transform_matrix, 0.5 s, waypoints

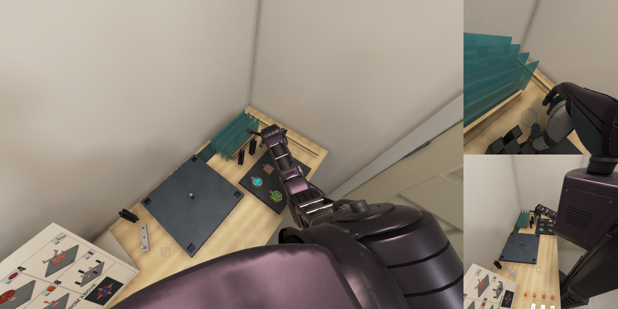R 535 -322 889, 12 12 -98, 68 -73 0, 23, tips 14 15 91, 13 64 91, 5 37 62, -9 34 56, -18 33 50. Base. Camera 116 -25 1554, 50 -17 -85, -33 -95 0
matrix: 0.724 0.678 0.124 0.535 0.668 -0.735 0.120 -0.322 0.173 -0.005 -0.985 0.889; gripper: 0.023; thumb: 0.014 0.015 0.091; index: 0.013 0.064 0.091; middle: 0.005 0.037 0.062; ring: -0.009 0.034 0.056; little: -0.018 0.033 0.050
base: 0.000 0.000 0.000

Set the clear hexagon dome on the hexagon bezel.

matrix: 0.671 0.732 0.120 0.544 0.720 -0.682 0.129 -0.321 0.176 0.000 -0.984 0.849; thumb: 0.014 0.015 0.090; index: 0.014 0.064 0.091; middle: 0.005 0.036 0.062; little: -0.017 0.033 0.050
